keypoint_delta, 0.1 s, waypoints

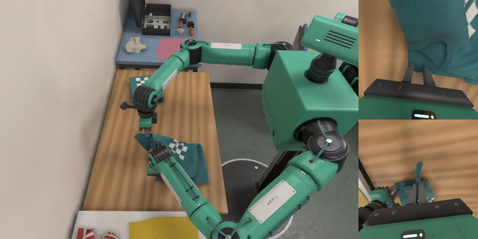R -98 849 637, 0 100 -9, -1 9 100, 3. L -30 984 496, 0 99 10, 100 0 1, 25. Base. Camera 999, 4 76 65, 100 -5 0

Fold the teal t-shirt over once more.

R500500500499501504499500495 L500502499495500502505500502 B500500500
